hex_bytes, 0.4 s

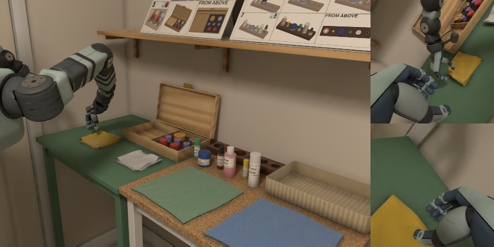R -407 502 1422, 0 100 0, -72 0 69, 33, tips 12 16 104, 17 62 106, 3 63 105, -10 63 102. L -562 338 1310, 9 99 7, -80 11 -59, 31, tips 13 -17 104, 17 -61 105, 3 -61 105, -11 -61 102. Base. Camera 1339, 0 32 95, 100 -1 0

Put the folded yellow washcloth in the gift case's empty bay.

7F380A9758008008009528008008008008008008008008008008008008038027FE8008008009DE800800800800800800800800800800800800800800800
